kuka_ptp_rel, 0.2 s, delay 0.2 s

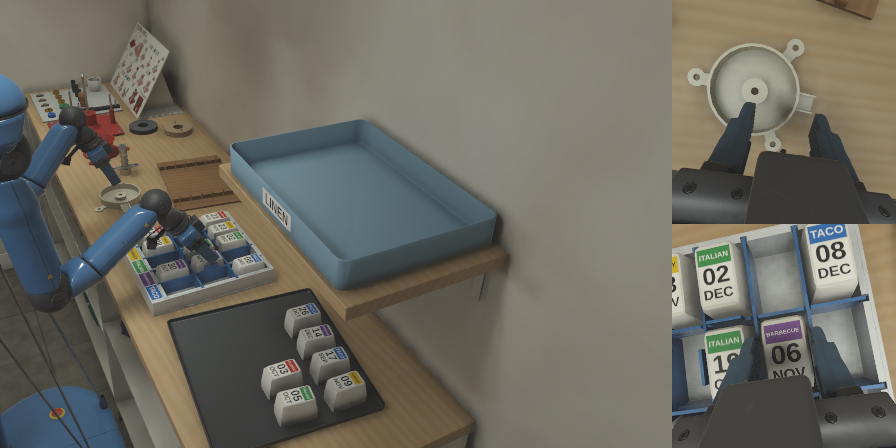R joints -17 0 117 -10 -84 15, 527 -118 81, 57 -1 -82, 0 -100 0, 51. L joints 30 -7 135 12 -108 -25, 397 350 112, 39 0 -92, 0 -100 0, 55. Torso joints 712. Base. Camera 21 -1544 1141, 45 71 -54, 86 -51 6

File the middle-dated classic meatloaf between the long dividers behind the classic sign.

R: PTP_REL {A1 7.01, A2 -0.44, A3 1.96, A4 3.84, A5 -1.48, A6 -5.85}
R: GRIP(59.6)
L: PTP_REL {A1 -0.09, A2 -0.04, A3 0.10, A4 -0.06, A5 -0.01, A6 0.07}
